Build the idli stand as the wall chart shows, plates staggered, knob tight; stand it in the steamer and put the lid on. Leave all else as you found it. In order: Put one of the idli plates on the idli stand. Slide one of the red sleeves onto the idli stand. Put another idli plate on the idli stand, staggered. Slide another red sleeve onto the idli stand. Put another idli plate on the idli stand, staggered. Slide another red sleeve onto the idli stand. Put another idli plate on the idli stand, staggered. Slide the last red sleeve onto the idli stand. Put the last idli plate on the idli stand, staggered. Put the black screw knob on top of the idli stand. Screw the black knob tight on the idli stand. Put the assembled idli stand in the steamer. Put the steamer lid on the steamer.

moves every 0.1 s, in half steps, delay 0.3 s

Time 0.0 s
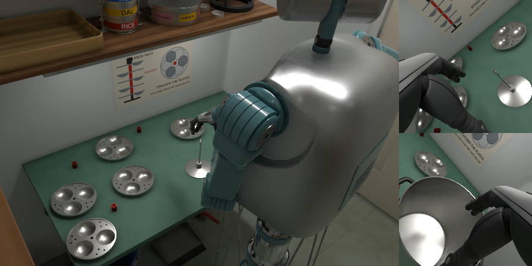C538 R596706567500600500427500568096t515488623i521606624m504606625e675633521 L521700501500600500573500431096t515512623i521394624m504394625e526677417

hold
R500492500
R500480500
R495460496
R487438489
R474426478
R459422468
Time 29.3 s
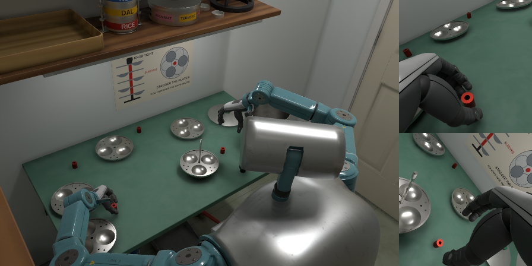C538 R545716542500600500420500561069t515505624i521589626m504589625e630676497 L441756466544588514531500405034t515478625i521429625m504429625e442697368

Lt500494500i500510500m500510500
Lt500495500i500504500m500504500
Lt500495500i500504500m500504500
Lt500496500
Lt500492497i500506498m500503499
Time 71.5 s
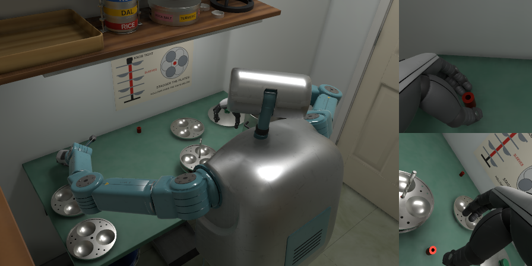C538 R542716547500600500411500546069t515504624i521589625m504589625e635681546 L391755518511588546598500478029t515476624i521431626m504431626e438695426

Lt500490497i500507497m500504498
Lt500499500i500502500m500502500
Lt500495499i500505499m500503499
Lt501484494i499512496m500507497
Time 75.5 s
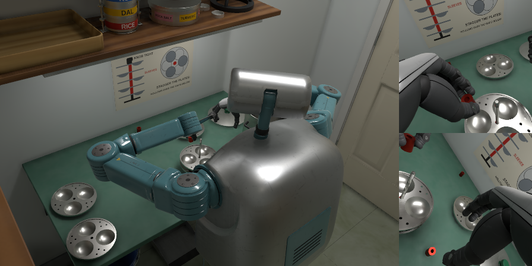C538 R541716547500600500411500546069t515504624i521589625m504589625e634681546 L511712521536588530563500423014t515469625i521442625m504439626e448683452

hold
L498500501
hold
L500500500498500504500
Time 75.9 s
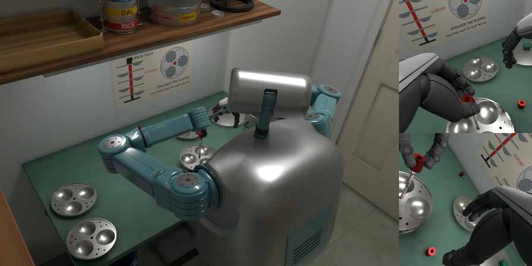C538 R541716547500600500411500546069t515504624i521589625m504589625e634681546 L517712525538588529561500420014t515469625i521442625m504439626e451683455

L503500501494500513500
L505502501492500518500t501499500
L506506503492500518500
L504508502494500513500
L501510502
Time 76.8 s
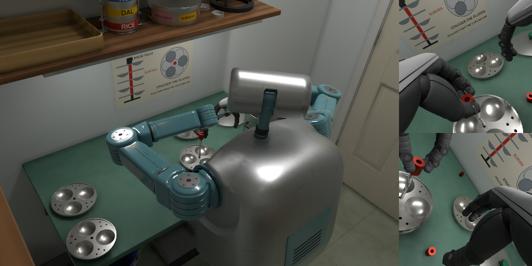C538 R541716547500600500411500546069t515504624i521589625m504589625e634681546 L517715525525594523560503420014t516469625i522441625m504439626e456680460

L500506500
Lt499499499
hold
hold
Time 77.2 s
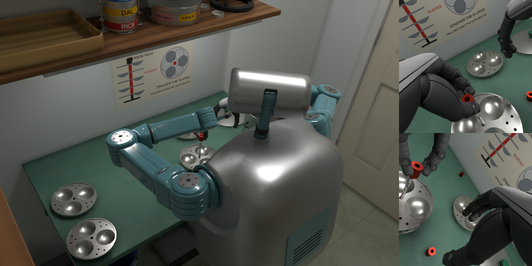C538 R541716547500600500411500546069t515504624i521589625m504589625e634681546 L517717525525594523560503420014t516469625i522441625m504439626e456681460

hold
L500514500t500498500
L500530500t500496499i499501499
L500546500t500495499i499502499e499520494
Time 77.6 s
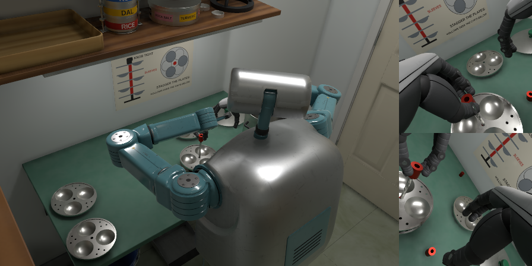C538 R541716547500600500411500546069t515504624i521589625m504589625e634681546 L517717525525594523560503420014t515469624i522441625m504439626e456681460

L500556500t500497499m500502499e500524493
L500562500t500496499e502532492
L499562498i500501500e502534492
L500554500e503530494
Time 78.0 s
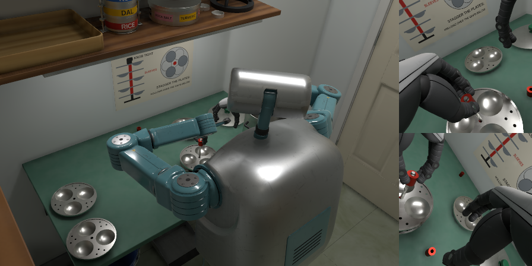C538 R541715547500600500411500546069t515504624i521589625m504589625e634681546 L517726525525594523560503420013t515468624i521442625m504439626e456685459

L500542500e503522494
L500526500
L500514500t500498500m500501500
L500506500t500499500i500501500
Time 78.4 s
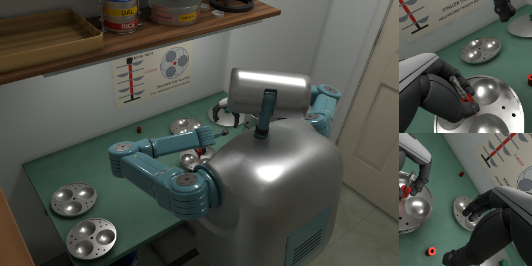C538 R541715547500600500411500546069t515504624i521589625m504589625e634681546 L517738525526594523560503420012t515468624i521442625m504439625e456692458

Lt500501500i500499500m500499500
Lt500501500i500498500
Lt500502500i500497500m500498500
Lt500503500i500497500m500497500
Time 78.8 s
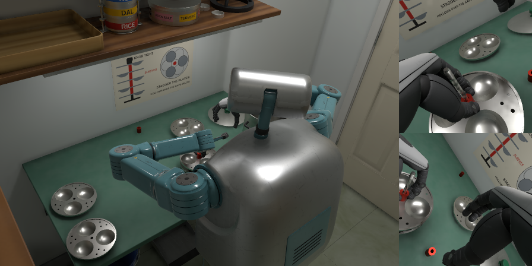C538 R541716547500600500411500546069t515504624i521589625m504589625e634681546 L517739525525594523560503420013t515469624i521442625m504439626e457693457

Lt500505500i500494500m500494500
Lt500504500i500494500
Li500495500
hold
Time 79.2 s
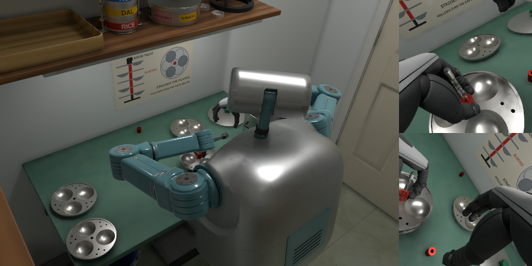C538 R541716547500600500411500546069t515504624i521589625m504589625e634681546 L517739525525594523560503420020t515472624i521438625m504435625e457693457

L499500498t500502500i500497501m500498500
L493496495t500507500i500492501m500493500
L484490488t500513500i500487500m500488500
L475484480t500517500i500483500m500484500
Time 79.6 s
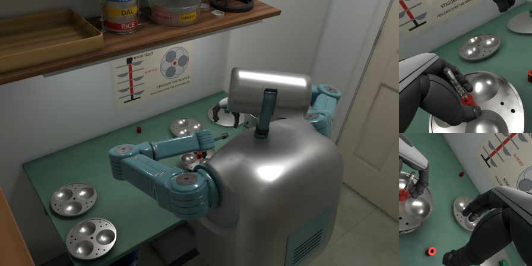C538 R541716547500600500411500546069t515504624i521589625m504589625e634681546 L517739525525594523560503420027t515474624i521433625m504432626e456693457

L470482476t500516500i500484500m500485500
L472484479i500490500
L480488486
L492494493
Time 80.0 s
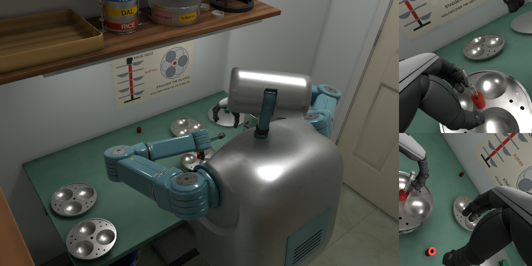C538 R541716547500600500411500546069t515504624i521589625m504589625e634681546 L512736522526594523560503420060t515490624i521415626m504416626e452691453

hold
hold
R484498493 L483502494e487488489
R463496484500502500500 L465504488498500501500e476488475
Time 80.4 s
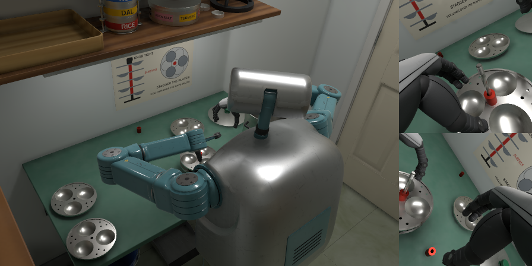C538 R541716547500600500411500546069t515504624i521589625m504589625e634681546 L510735520526594523560503420070t515496624i521411626m504411626e450690451

R435496475 L440506479497500502500e464490454
R414494467498504501500 L421508472496502505500e456486435
R403492464 L409508467496502505500e453482423
R399492461499504503500 L406508464496502505500e458480418
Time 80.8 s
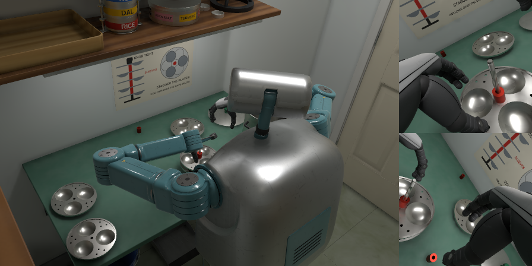C538 R534715544500600500412500547069t515504624i521589625m504589625e625684550 L502735517525594522560502420070t515496624i521411626m504411626e445688445

R401496460499506503500 L404508465494502506500e464480417
R405504463499506503500 L405508467494502506500e472480419
R408522465498510504500 L407508466496500505500e477480421
R414540467496514505500 L406510464496500505500e482480425
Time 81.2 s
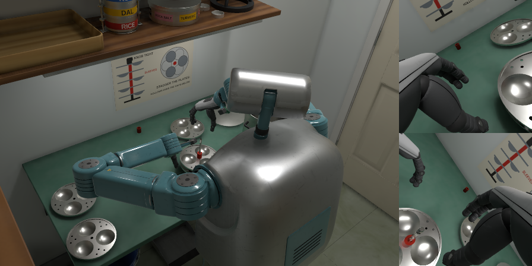C538 R512714536499600498414500550069t515504624i521589625m504589625e599687553 L482737510521596518559502419070t515496624i521411626m504411626e436684428

R418554469494518506500 L404510465493502504500
R420562470494520506500 L405508467494502506500
R422564469492520507500 L405508467496502505500
R422564469493520508500 L406510464496502505500
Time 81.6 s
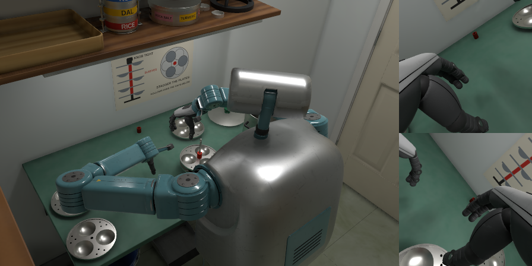C538 R493721529496600496419500559069t515504624i521589625m504589625e579692548 L461739502518597514558501419070t515496624i521411626m504411626e432680412

R423564471495520507500e437528451 L408508465496500505500
R427560473494520506500e441522449 L415508468496500505500
R444548479496516505500e454518457 L433506476
R461534485498510504500 L457504486497502502500
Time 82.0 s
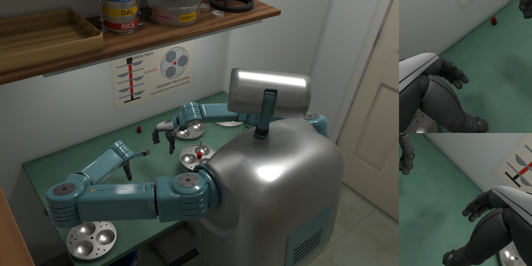C538 R476735522491599492429500570069t515504624i521589625m504589625e564699538 L441741494515598511557500418070t515496624i521411626m504411626e431678399

R481516495 L478502494
hold
hold
L502500499
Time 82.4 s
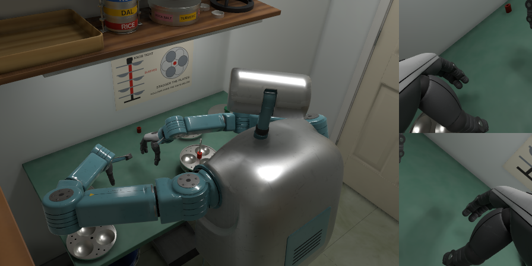C538 R466742518489599490435500576069t515504624i521589625m504589625e557702531 L430742491513599509556500417070t515496624i521411626m504411626e432676396

B499501500
B496505500
B490513500
B483523500
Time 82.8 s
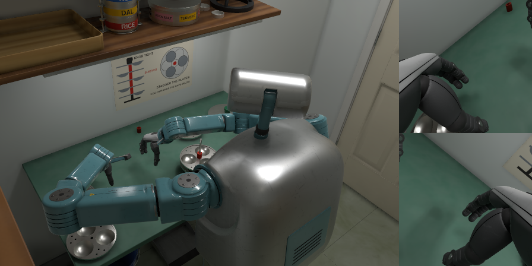C538 R467742518488599490435500576069t515504624i521589625m504589625e557702531 L430742491513599508556500417070t515496624i521411626m504411626e432676395

B477532500
B471539500
R499500498 B467545501
B464548501
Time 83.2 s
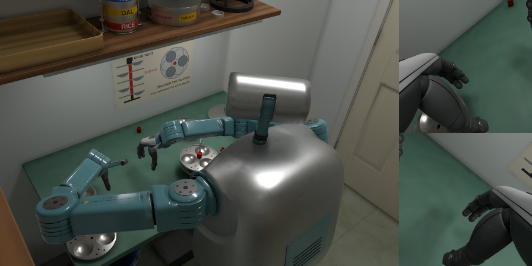C538 R464742507488599490435500576069t515504624i521589625m504589625e554702520 L427742480513599508556499417070t515496624i521411626m504411626e429676384

B463550500
B462551500
B463550500
B466547500
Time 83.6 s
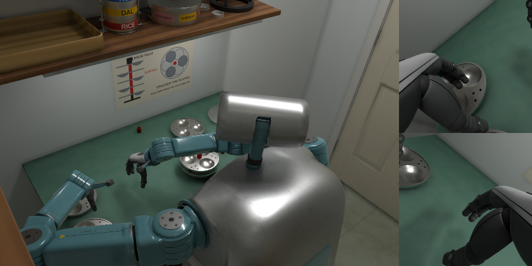C538 R456742482488599490435500576069t515504624i521589625m504589625e547702494 L420742454513599509556500417070t515496624i521411626m504411626e421676359

B470541500
B475534501
B480527501
B486519500
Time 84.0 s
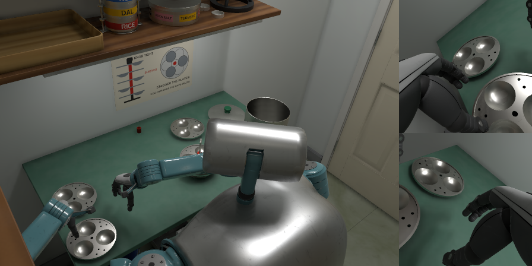C538 R449742456488599490435500576069t515504624i521589625m504589625e539702469 L412742428513599509556500417070t515496624i521411626m504411626e414676333

B493509500
hold
hold
hold
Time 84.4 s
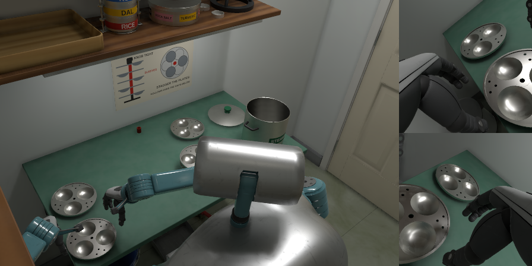C538 R446742445488599490435500576069t515504624i521589625m504589625e536702458 L409742417513599509557500418070t515496624i521411626m504411626e411676322

hold
hold
hold
R499510503 L500510504
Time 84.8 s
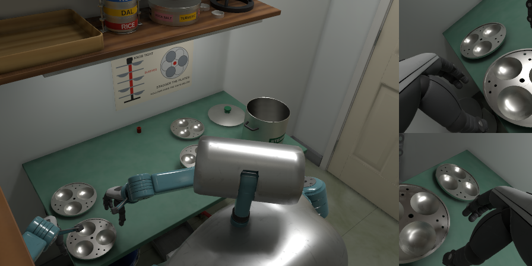C538 R446742446488599490435500576069t515504624i521589625m504589625e536702459 L410742418513599509557500418070t515496624i521411626m504411626e412676323

R497522506 L501522509
R495538507 L501538513
R495548507 L502546515
R495548503 L504546511
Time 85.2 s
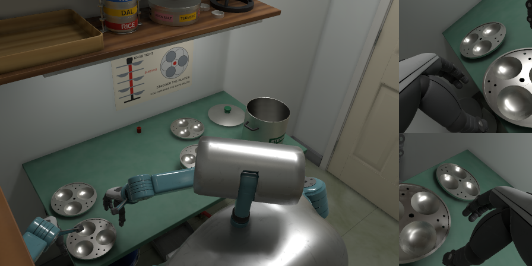C538 R446744447488599490435500576069t515504624i521589625m504589625e537703458 L410744419513599508556499417070t515496624i521411626m504411626e411677324

R495540499 L504540507
R494526494 L505528504
R493514492500502500500 L507514505
R490504494 L509506508
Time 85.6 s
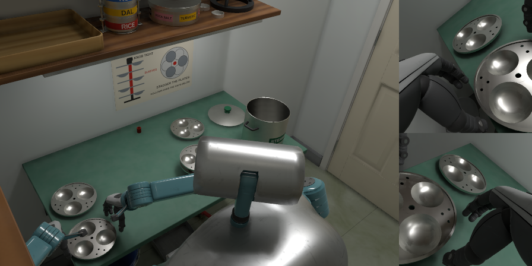C538 R444754447488599490435500576069t515504624i521589625m504589625e537707456 L410754421513599508557499418070t515496624i521411626m504411626e412682328

R490502494 L509502508
R492500493 L508500507
R494500494 L507500505
Li501500500
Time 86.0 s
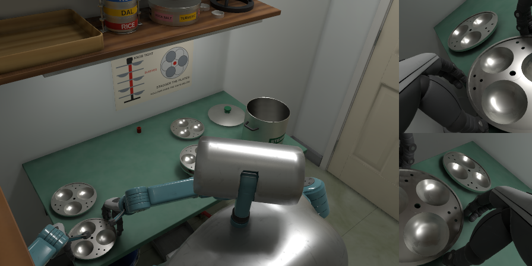C538 R443756446488599490435500576070t514504624i521589625m504589625e535707454 L412756423513599508557500418070t515496624i521411626m504411626e412683330

Rt503501500i501500500
Lt503499500
Rt504502500i502499500
R497498495 L504498502t504498501i502501500
R497494495 L504494502
R498486497t504502501 L506486503t504498501
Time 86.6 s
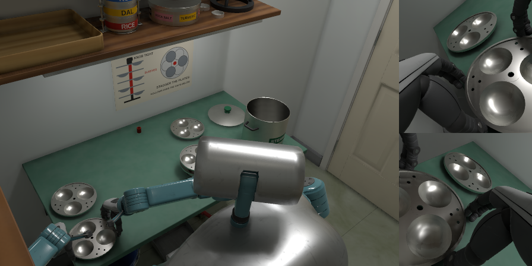C538 R442756446489599490436500576071t513503624i521590625m504589625e535707453 L413756423513599508557499418071t513497624i520410625m504411626e412684330

R505476501t505502501 L513476506t505498500i502501500
R516470507498498501500e514486524 L524468514t503496500i501503500m500501499
R536464518e534486538 L546466524t502490500i500508500m500504499e497488523
R559462531498496501500t505503500e554490550 L569464536502500499500t501485500i500511500m500505499
R573460539i502498501e569492555 L583460544502498499500t502490500i500508500m500503500
